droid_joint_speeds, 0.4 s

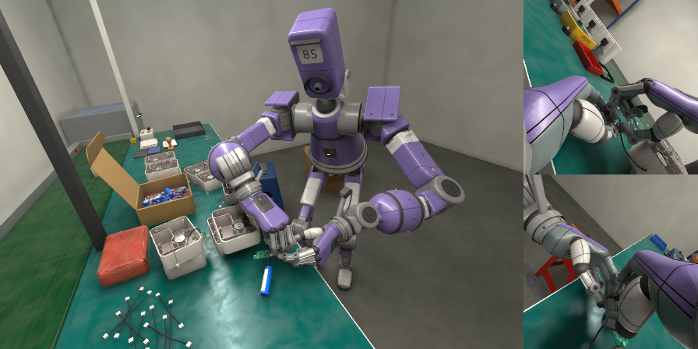R joints 118 19 -61 66 86 -67 -25, 682 12 59, 7 10 -99, 42 90 12, 1, tips 17 35 106, 18 59 108, 6 43 74, -10 40 66. L joints 84 39 -54 101 17 -19 130, 671 18 59, 29 -95 -9, -95 -30 6, 8, tips 14 -43 123, 15 -77 126, 4 -55 124, -10 -40 66. Torso joints 196. Camera 1087 201 479, -79 -42 -45, -42 90 -9

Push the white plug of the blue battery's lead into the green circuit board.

[0.01, -0.01, 0.00, -0.01, 0.00, -0.01, 0.00, 0.99, 0.002, 0.000, 0.001, 0.000, 0.000, 0.000, 0.000, 0.000, 0.000, 0.000, 0.000, 0.000, 0.00, 0.00, 0.00, 0.00, 0.00, 0.00, 0.00, 1.00, 0.000, 0.000, 0.000, 0.000, 0.000, 0.000, 0.000, 0.000, 0.000, 0.000, 0.000, 0.000, 0.000]
